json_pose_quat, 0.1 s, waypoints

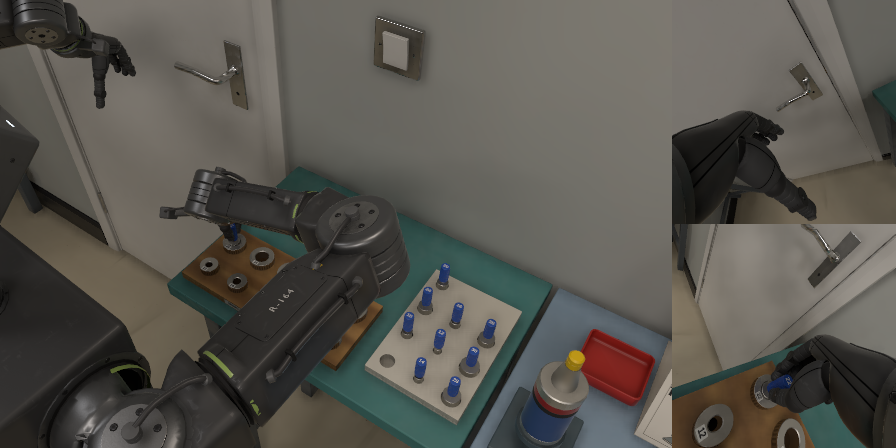R 466 119 55, 0 0 -100, 84 54 0, 7, tips 13 27 104, 21 47 106, 5 47 106, -8 34 48, -18 34 44. L 460 351 266, -1 -1 -100, -92 -40 1, 81, tips 13 10 103, 18 -89 104, 3 -90 105, -11 -90 102, -24 -88 86. Base. Camera -6 -483 846, 55 43 -72, 61 -79 0
{"right": {"position": [0.466, 0.119, 0.055], "rotation": [0.000, 0.478, 0.878, 0.000], "gripper": 0.007, "thumb": [0.013, 0.027, 0.104], "index": [0.021, 0.047, 0.106], "middle": [0.005, 0.047, 0.106], "ring": [-0.008, 0.034, 0.048], "little": [-0.018, 0.034, 0.044]}, "left": {"position": [0.460, 0.351, 0.266], "rotation": [0.004, 0.835, -0.550, -0.002], "gripper": 0.081, "thumb": [0.013, 0.010, 0.103], "index": [0.018, -0.089, 0.104], "middle": [0.003, -0.090, 0.105], "ring": [-0.011, -0.090, 0.102], "little": [-0.024, -0.088, 0.086]}, "base": [0.000, 0.000, 0.000]}

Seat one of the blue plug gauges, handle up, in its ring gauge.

{"right": {"rotation": [0.003, 0.475, 0.880, -0.001], "gripper": 0.000, "thumb": [0.013, 0.038, 0.101], "index": [0.019, 0.040, 0.104], "middle": [0.005, 0.041, 0.103], "ring": [-0.008, 0.035, 0.048], "little": [-0.018, 0.035, 0.043]}, "left": {"position": [0.461, 0.351, 0.266], "rotation": [0.000, 0.833, -0.553, 0.000]}, "base": [0.000, 0.000, -0.001]}
